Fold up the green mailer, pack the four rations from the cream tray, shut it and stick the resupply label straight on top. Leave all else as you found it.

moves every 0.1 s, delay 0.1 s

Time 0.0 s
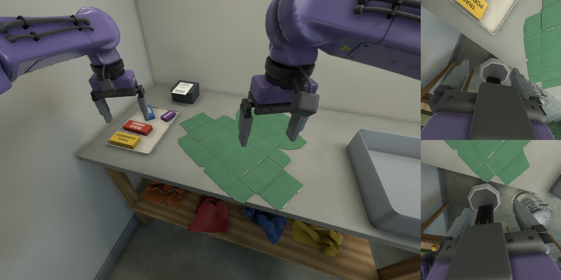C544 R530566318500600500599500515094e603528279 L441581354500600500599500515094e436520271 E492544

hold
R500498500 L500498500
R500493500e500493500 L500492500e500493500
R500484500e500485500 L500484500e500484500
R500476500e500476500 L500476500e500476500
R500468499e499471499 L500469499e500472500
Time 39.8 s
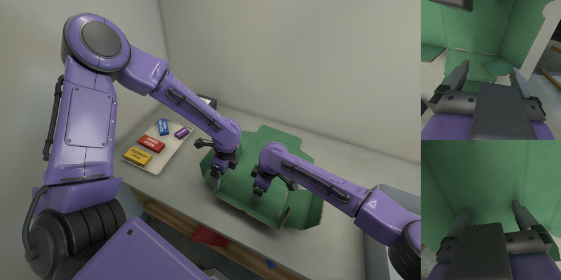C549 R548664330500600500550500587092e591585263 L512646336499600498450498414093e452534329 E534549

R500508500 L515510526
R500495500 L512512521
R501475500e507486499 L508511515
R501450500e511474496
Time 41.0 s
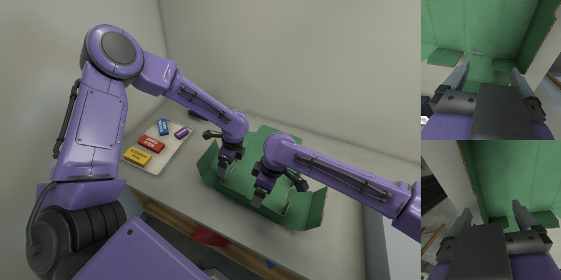C549 R542643316497600495550506587092e599572258 L517647345499600499450498414092e456538331 E534549

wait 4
R500501502
hold
hold
hold
R501510502
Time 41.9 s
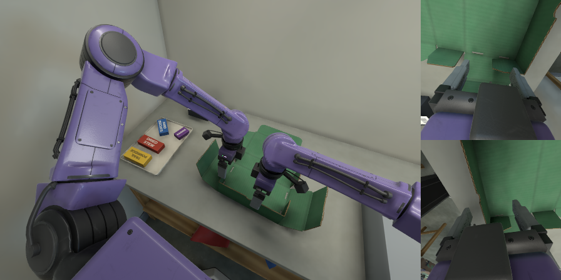C549 R542643316497600494550506587092e599572258 L517647345499600498450498414092e456538331 E534549

R502519503
R502533503
R502542503e496525502
R502543502e496527501
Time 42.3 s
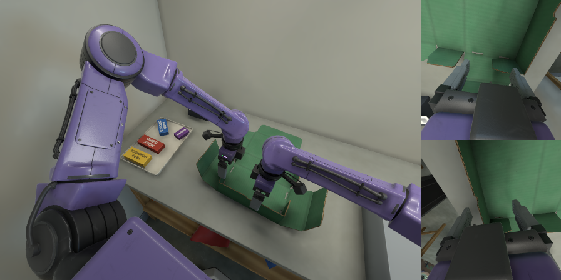C549 R542647316497600494550507587092e598574259 L517647345499600498450498414092e456538331 E534549

R501537503 Le499502501
R503527505
R504521507
R504516507
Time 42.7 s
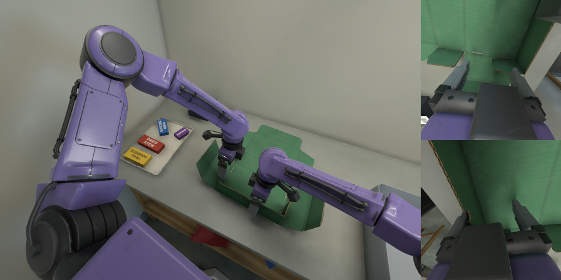C549 R543660317497600494550507587092e597582259 L517647345499600498450498414092e455538331 E534549

R503515505 L500505502
R502514503 L500501502
R501513502 L501495503
R501514502 L506489512
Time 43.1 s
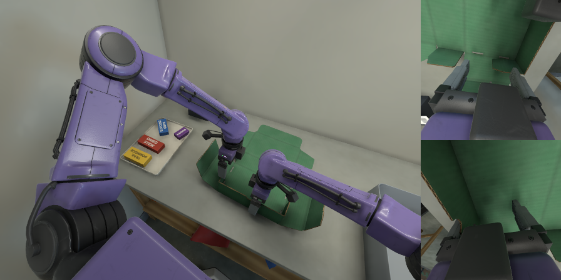C549 R544663319497600495550506587091e596584260 L517647345499600499450498414092e455538331 E534549

L513485525
L523489543
L530498556
L532508558
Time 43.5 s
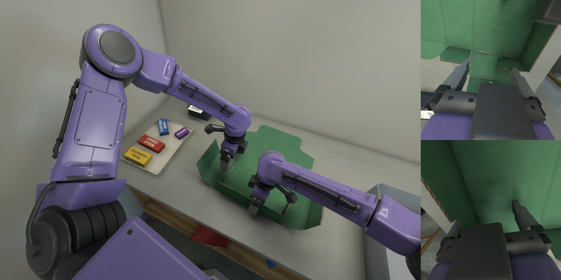C549 R544664320499600497550503587091e596584261 L521643351500600501450500413092e457538332 E534549

L528518552
L519529536e523534510
L511537522
L505537511
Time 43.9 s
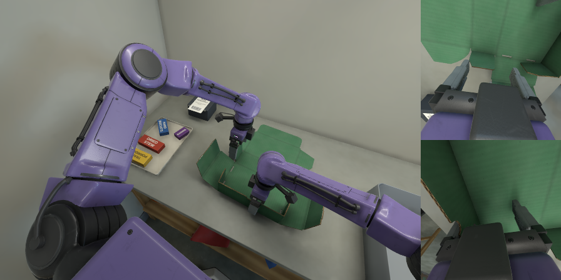C549 R544664320499600498550502587092e596583260 L529646367500600500450500413092e466548335 E534549

L502531505
L500519500497500501500
L498509497495500502500
L498501495494500503500
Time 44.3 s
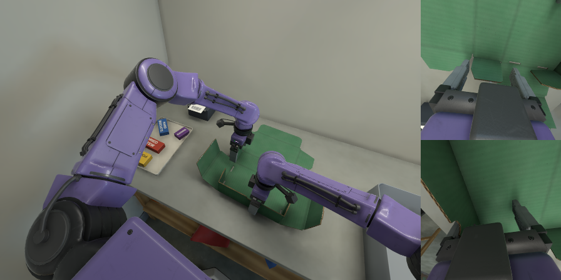C549 R544664320499600498550502587092e596583260 L530655369499600500450500413092e469555337 E534549

L497496495
L496493494497500502500
L494490492
L492488489
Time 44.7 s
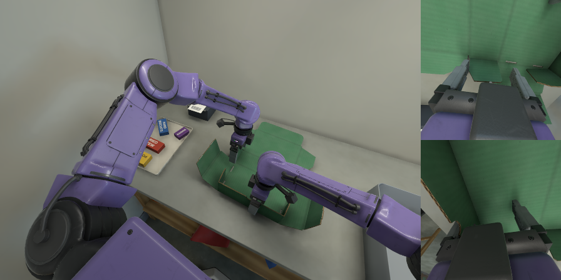C549 R544664319499600498550502587091e596583260 L529654367498600496450495414093e469554336 E534549

L491487485
L489487481497500502500
L487487478496500503500
L485490475495500503500
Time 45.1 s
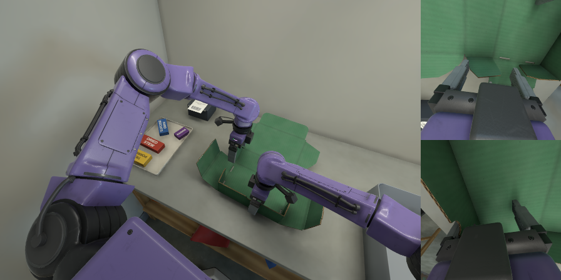C549 R544664319499600498550502587091e596583260 L527649363498600496450496413094e465549335 E534549

L483493473495500503500e484487497
L482499472e484490498
L483503472e485492498
L484509473498500501500
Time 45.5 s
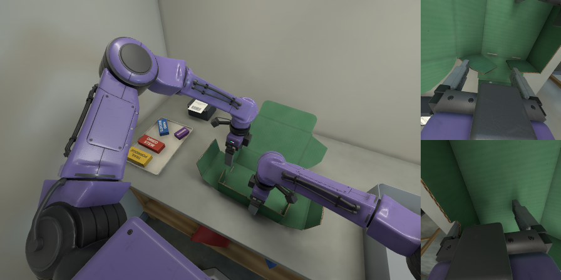C549 R544664320499600498550502587092e596584261 L523644356497600494450493414093e460543334 E534549

L485513475500500500500
L487515480502500499500
L490516486503500498500
L494514492503500498500
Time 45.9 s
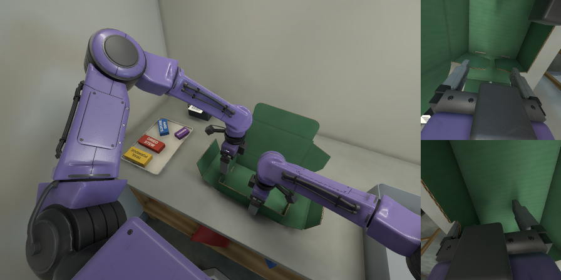C549 R544664320499600498550502587092e596584261 L519645348498600497450496413092e456539333 E534549

L497512497
L499510500
hold
L500510500499500500500
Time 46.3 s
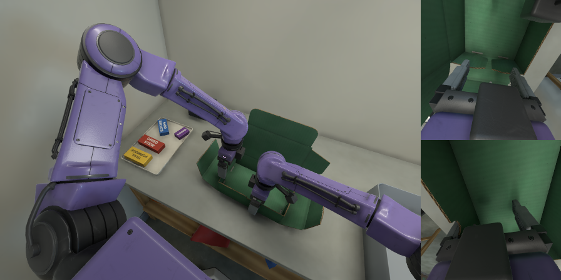C549 R544664320499600498550502587092e596584261 L517646345500600501450501413092e455538331 E534549

hold
hold
hold
R501503501 L501510499499500500492
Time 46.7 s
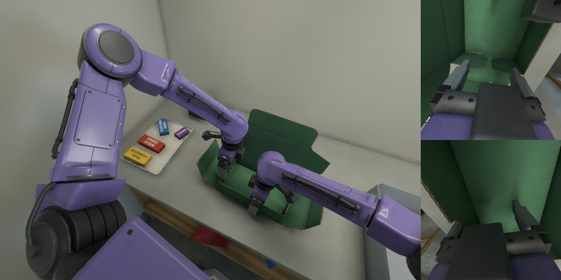C549 R544664320499600498550502587092e596584261 L518646345500600501450501414091e456538332 E534549

R500495500 L503510498
R498488496
R496482493e505491498 L503509499
R496473493e506488497
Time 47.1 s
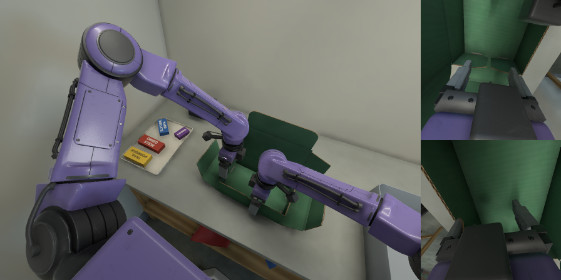C549 R543662318498600495550505587092e596582260 L518646344500600500450500414083e456537330 E534549

R499465496499501501500
R503452499501505500500
R510444501504512499500e514463490
R522442504510525496500e520456482
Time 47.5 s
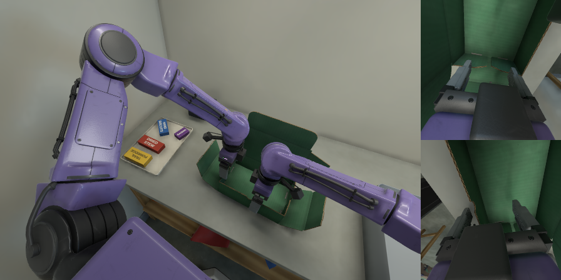C549 R543650317497600496552505585092e598577259 L518647344500600501450501414083e456537331 E534549

R535448505515537495500e524457475
R547457503519546495500e529460466
R557466498521550498460e534466456
R566477489523550504460e543480440
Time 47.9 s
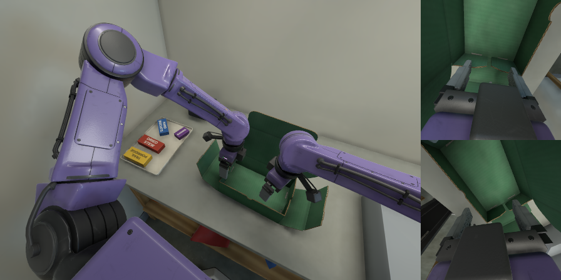C549 R554633317504599513581489558092e606563252 L518647344500600501450501414083e456537330 E534549

R573486481524548510460e548493424
R579494474526546514488e547508411
R581498471526544516500e540518403
R579502471526542516500e529526403
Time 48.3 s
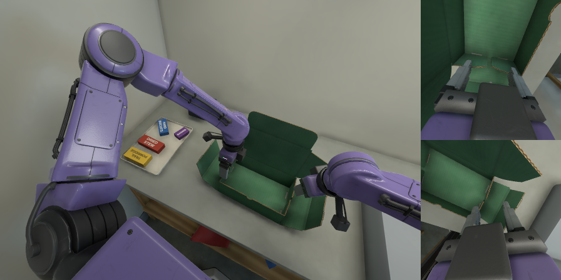C549 R577628312507593536599490505052e621559230 L518647344500600501450501414083e456537331 E534549

R574506472524538515500
R559511478519530511500
R542513485513521508500
R524511492
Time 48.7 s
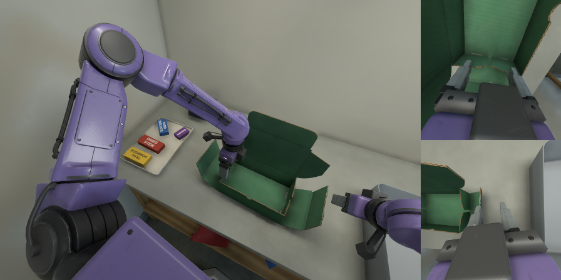C549 R599629303511583555593510466040e628567201 L518647344500600501449501414083e456537331 E534549

hold
hold
R501502501500501500500
hold
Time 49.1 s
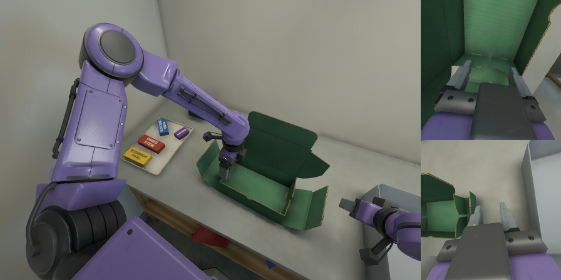C549 R603631302513581558591514460040e629569195 L518647344500600501449501414083e456537331 E534549

hold
hold
R498509505501498502500
R495518508502497504500
R491530512503494507500
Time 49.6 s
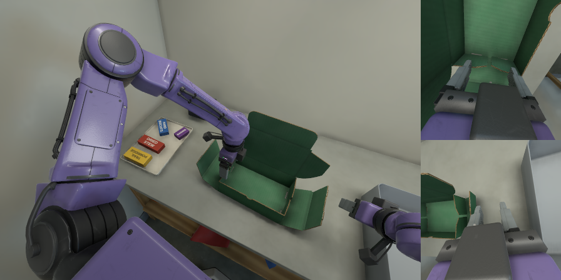C549 R603632302513580558590514460040e629570195 L518647344500600501450501414083e456537331 E534549

R488539514504493508500
R486544514505493508500
R486543512504494507500
R483528512501498502500
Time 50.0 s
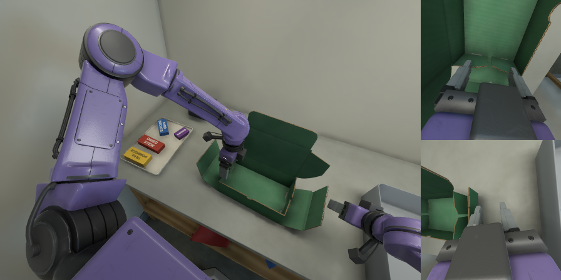C549 R600642305503579562591523467040e629573198 L518647344500600501449501414083e456537330 E534549

R481509512498502497504e499508525
R480490513497505494500
R480480513497505494508
R479476514
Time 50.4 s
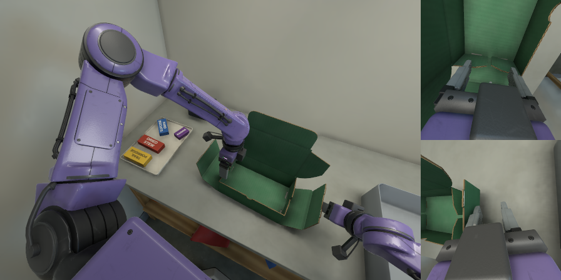C549 R594648308503579562591523467044e629576205 L518646344500600501449501414083e456537330 E534549

R477477516499501499508
R474483519501498503500
R472490521503495506508
R471499522505493509500
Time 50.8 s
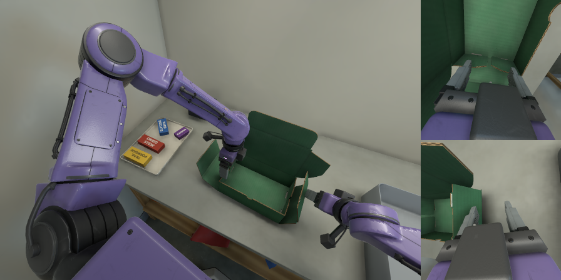C549 R587640313506579561591520464060e628573213 L518646344500600501450501414083e456537330 E534549

R470506522506492510500
R470512522505492510500
R470516521504494507494e494517520
R473518517500499501500e491516527
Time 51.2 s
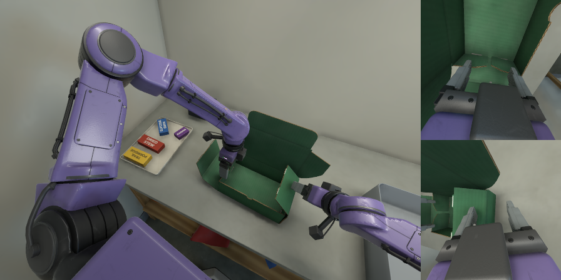C549 R577640319494576565591531473068e626575218 L518646344500600501450501414083e456537330 E534549

R477518512496505493490
R484519507492511487500
R491520502490514483495
R497521499489516480500
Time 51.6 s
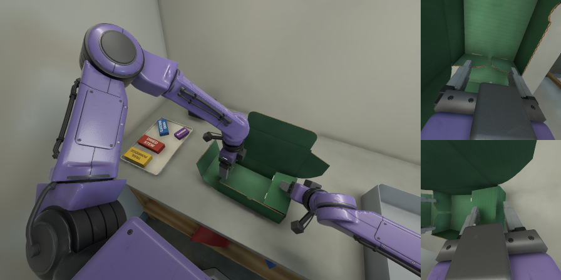C549 R569646323498577563591527470054e623579228 L518647344500600501449501414083e456537331 E534549

R501521497489516480492
R505519496489515481500
R507518495490513484494
R509516495492510487500e483506521
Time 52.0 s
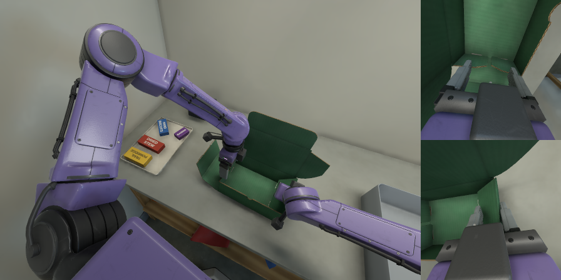C549 R568652322525582552588504452041e615579242 L518647344500600501449501414083e456537331 E534549

R510514495494507491493e489505513
R510512495496505494500e495506505
R509512496497503497490e498504502
R508511497498502498485
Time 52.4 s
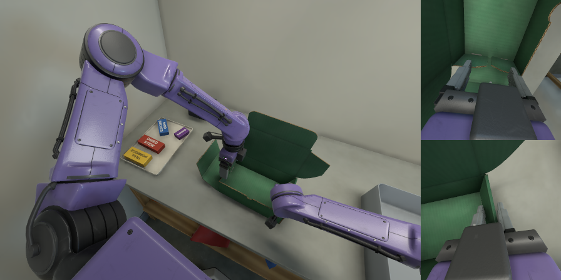C549 R571655321539581544583490445030e610580248 L519647344500600501449501414083e456537331 E534549

R505510499499501499500
hold
hold
R503511500
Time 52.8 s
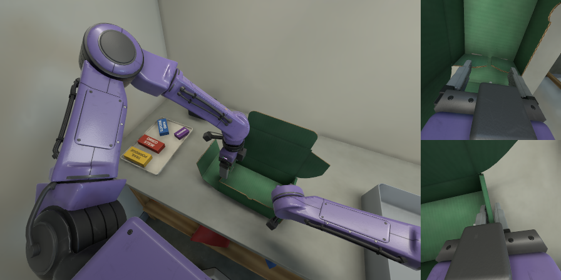C549 R572656320539581544583490445018e611580247 L519646344500600501449501414083e456537331 E534549

R503514500
R502517500
R502518501
hold
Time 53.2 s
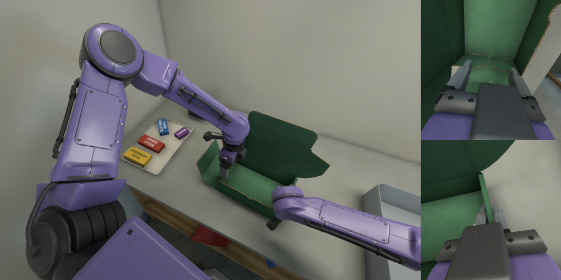C549 R572657320539581544583491445019e611581247 L519646344500600501449501414083e456537331 E534549

R502513501
hold
hold
hold
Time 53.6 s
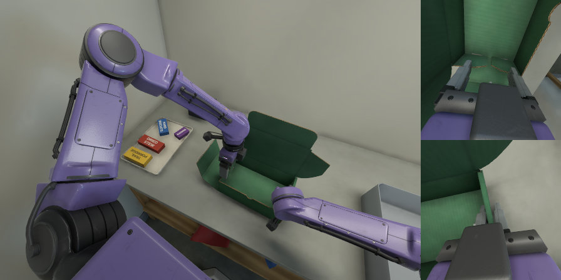C549 R572658320538581544583490445018e611581248 L519646344500600501450501414083e456537331 E534549

R502512501499502498508
R502514501
R502514501
R502515502
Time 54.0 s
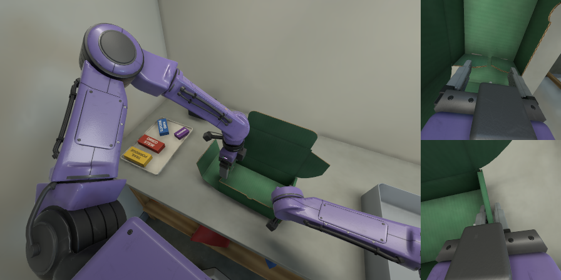C549 R572659320538582543583490445019e611581248 L519646344500600501449501414083e456537331 E534549

R502515502500502498508
hold
R502513502501501498508
hold
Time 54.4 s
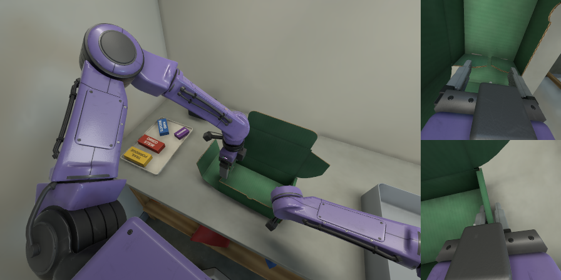C549 R572660320538582542583490445020e610581248 L519646345500600501450501414083e456537331 E534549

hold
R503513502501501498510 L501508500
L503505499
R503507503 L503498499499499500500
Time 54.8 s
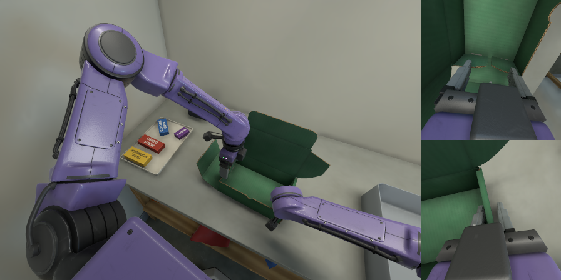C549 R572660320538583542583489445030e610581248 L519646344500600501449501414083e456537331 E534549

R503501503501501498504 L502488499500497500500
R503501504497500502500 L499475502502490498500
R504503506492499506500e502502497 L496463505504480495500
R503506505488499510500e501502498 L493461507507467491500e477466477
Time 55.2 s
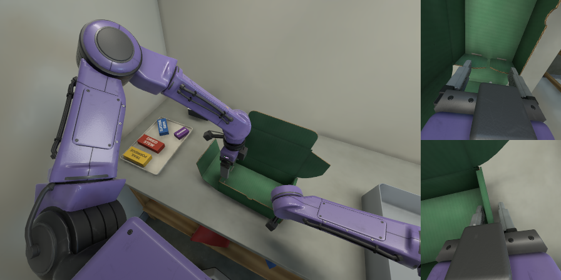C549 R572660319538583540583489445034e610580247 L519643343500600501452501412083e455535328 E534549

R502508503486499511500e499503500 L489463510509457488460e478463471
R501509502488499509500e497503503 L481471515508451484460
R500509501e497503503 L473478521506449480461
R499507500496500503500e497504503 L464487529503450474500
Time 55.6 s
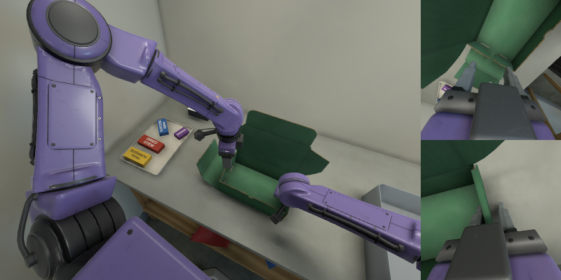C549 R573662320528592528584490447033e610582247 L515632346510599512492513401048e448524320 E534549

R499507500 L457493536500451470500
L452498540499453468500
L451501541498455468500
L456507537498460471500
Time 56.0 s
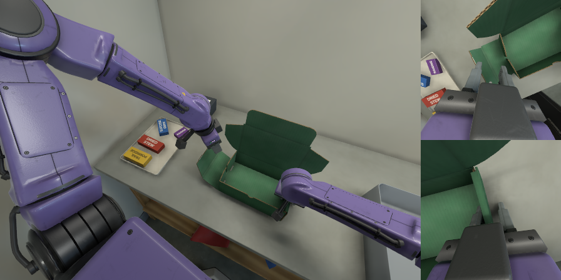C549 R573662321526593525585491447033e610582248 L503628356529592525549508413040e435519312 E534549

L464512531499467476500
L475516522500478484500
L485516514501487491500
L493512508
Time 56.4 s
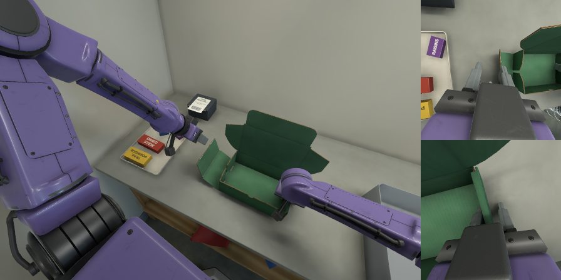C549 R573662321526593525584490447033e610582247 L490631366542582538578488439040e438516309 E534549

hold
hold
hold
hold
